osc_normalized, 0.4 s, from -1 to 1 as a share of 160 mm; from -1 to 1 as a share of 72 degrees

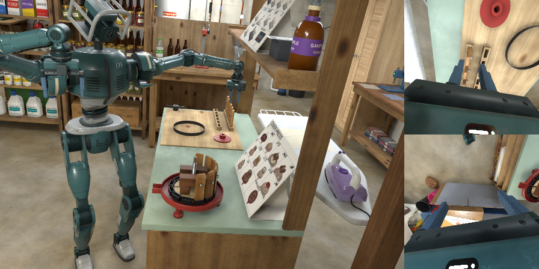R 372 -239 409, 0 0 -100, 26 97 0, 110. L 162 756 205, 0 0 -100, -58 -82 0, 33. Base. Camera 1565 -489 798, -73 54 -41, 56 82 9

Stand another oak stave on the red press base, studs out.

[0.000, 0.000, 0.000, 0.000, 0.000, 0.000, -1.00, -0.073, 0.080, -0.221, -0.001, -0.004, 0.034, 0.34, 0.000, 0.000, 0.000]
